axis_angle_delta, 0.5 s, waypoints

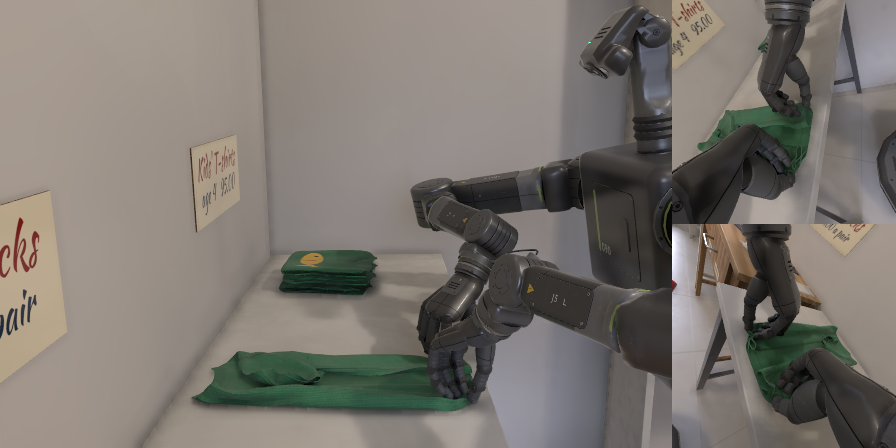R 374 13 17, 3 2 -100, 79 62 3, 10, tips 15 35 125, 21 61 126, 4 60 125, -13 58 121, -28 60 110. L 374 134 18, 0 0 -100, -62 79 0, 6, tips 15 -36 125, 21 -57 125, 4 -57 125, -13 -57 122, -28 -58 109. Base. Camera 556 998 459, 1 -98 -21, -100 0 -3

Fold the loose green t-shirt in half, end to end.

right position: 0.1 0.1 -0.4; rotation: -0.70 0.71 0.01 0.5; gripper: 0.0; thumb: 0.0 1.1 0.0; index: 0.0 -1.0 0.0; middle: 0.0 -0.9 0.1; ring: 0.0 -1.0 0.0; little: 0.0 -1.1 0.0
left position: 0.2 -0.2 -0.3; rotation: 0.60 0.74 0.30 0.4; gripper: 0.0; thumb: 0.0 -0.4 -0.1; index: 0.0 1.0 -0.1; middle: 0.0 0.8 0.0; ring: 0.0 0.9 0.0; little: 0.0 0.8 0.1
base: 0.0 0.0 0.0
